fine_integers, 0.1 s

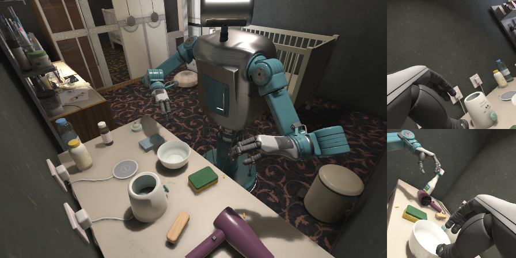R 472 77 959, 12 50 -86, 42 75 50, 32, tips 15 23 124, 21 70 125, 4 70 125. L 458 441 1019, 47 -51 -71, -72 24 -65, 47, tips 15 -16 124, 21 -78 125, 4 -78 125. Camera 780 670 1417, -46 -64 -61, -80 60 -3
47218,7697,95881,-7073,-29377,-8443,3178,1522,2346,12449,2105,7028,12548,418,7019,12537,45831,44082,101906,-14720,23633,-11174,4674,1489,-1635,12382,2105,-7776,12522,425,-7841,12500

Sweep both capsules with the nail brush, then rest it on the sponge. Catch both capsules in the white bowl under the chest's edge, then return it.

47914,7842,93556,-6212,-30576,-8105,3156,1517,2350,12452,2102,6965,12567,418,7012,12541,48625,43554,100695,-13563,24442,-9366,4698,1481,-1601,12385,2102,-7798,12524,427,-7849,12495
